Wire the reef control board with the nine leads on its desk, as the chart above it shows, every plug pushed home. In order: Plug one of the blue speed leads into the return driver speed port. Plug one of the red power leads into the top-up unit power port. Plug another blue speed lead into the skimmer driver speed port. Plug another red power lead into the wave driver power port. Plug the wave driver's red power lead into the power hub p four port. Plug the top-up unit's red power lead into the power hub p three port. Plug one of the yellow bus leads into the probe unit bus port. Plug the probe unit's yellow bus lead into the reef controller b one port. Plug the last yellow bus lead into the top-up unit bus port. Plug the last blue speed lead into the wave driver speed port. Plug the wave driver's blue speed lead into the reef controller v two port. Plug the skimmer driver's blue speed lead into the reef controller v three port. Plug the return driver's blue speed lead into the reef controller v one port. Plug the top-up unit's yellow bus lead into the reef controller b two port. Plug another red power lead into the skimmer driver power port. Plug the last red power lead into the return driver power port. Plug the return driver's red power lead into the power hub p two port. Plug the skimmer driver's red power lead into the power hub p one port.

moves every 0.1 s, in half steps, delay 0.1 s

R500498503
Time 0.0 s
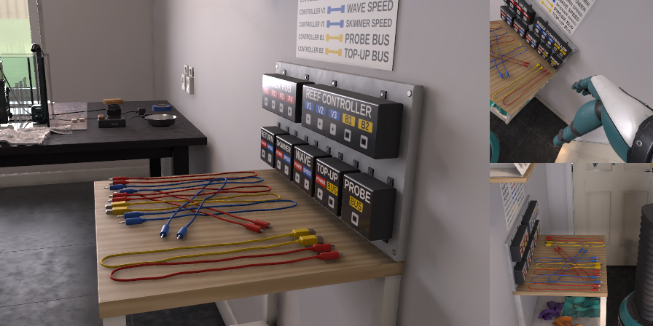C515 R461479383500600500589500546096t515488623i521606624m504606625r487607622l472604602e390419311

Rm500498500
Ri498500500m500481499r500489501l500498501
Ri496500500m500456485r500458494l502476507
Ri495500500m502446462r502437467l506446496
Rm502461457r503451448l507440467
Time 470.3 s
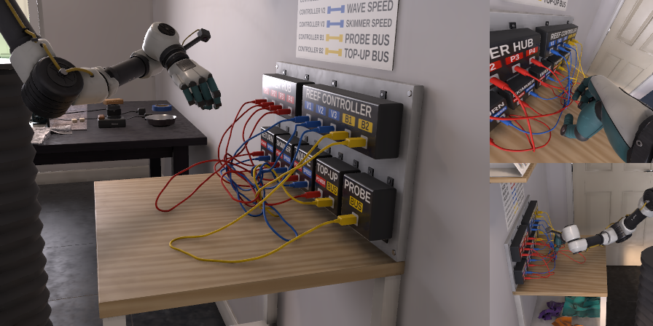C515 R481545537540592502543483411018t517524606i517570608m506544574r490540566l479539560e404529499

R415490574519480499500
R413488571520478497500
R415486567520480497500
R429486552517484500500
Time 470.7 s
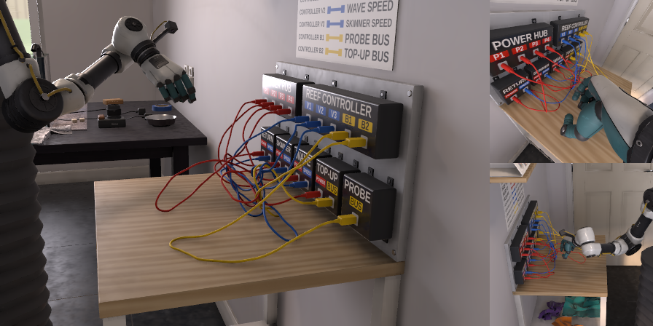C515 R464544552540589519555493417018t517524606i517570608m506544574r490540566l479539560e390539507

R448488538513488501500
R474492519
R490496507
hold
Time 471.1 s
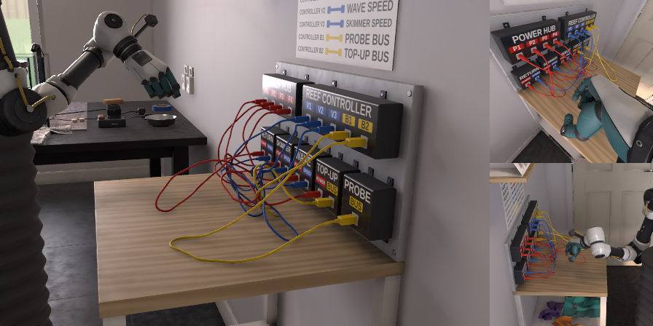C515 R455542559539588529560499420018t517524606i517570608m506544574r490540566l479539560e378544515

hold
hold
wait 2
R499498506
hold
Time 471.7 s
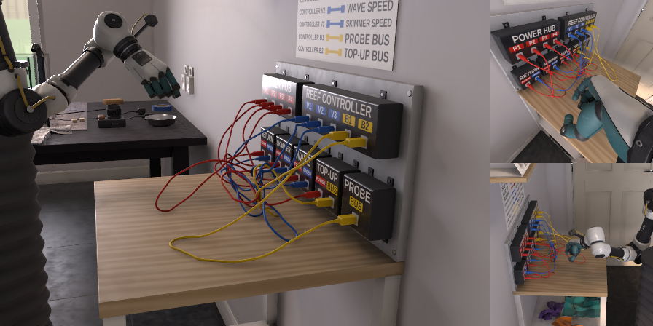C515 R455542559539588529560499420018t517524606i517570608m506544574r490540566l479539560e378545515

hold
hold
R497498502
hold
hold
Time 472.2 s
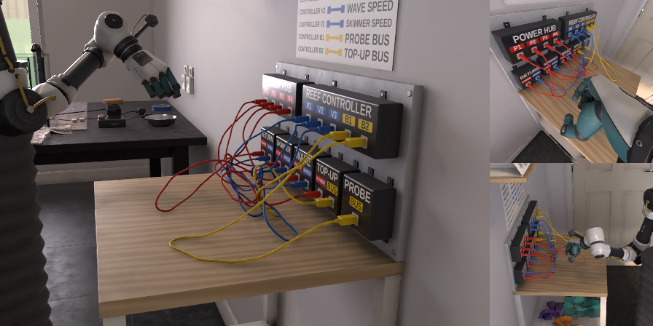C515 R455542559539588529560499420018t517524606i517570608m506544574r490540566l479539560e378545516

hold
hold
hold
hold
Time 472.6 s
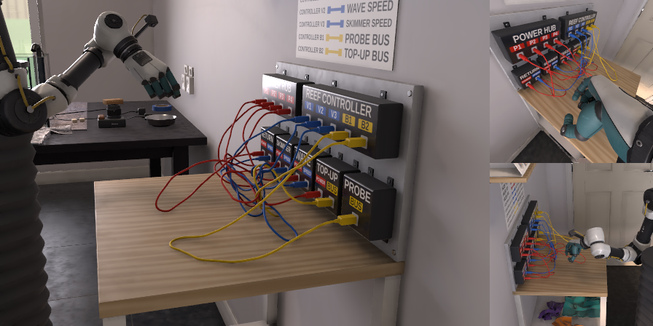C515 R455542559539588529560499420018t517524606i517570608m506544574r490540566l479539560e378545516

hold
hold
hold
hold
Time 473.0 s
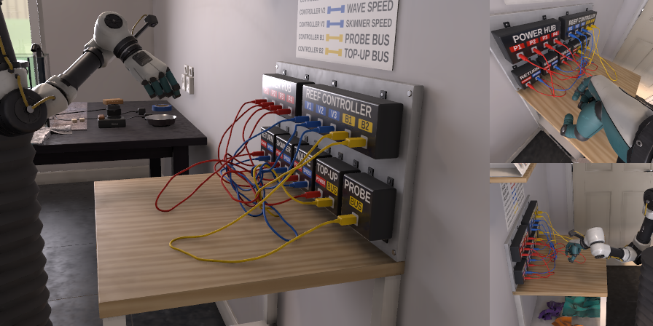C515 R455542559539588529560499420018t517524606i517570608m506544574r490540566l479539560e378545516

done
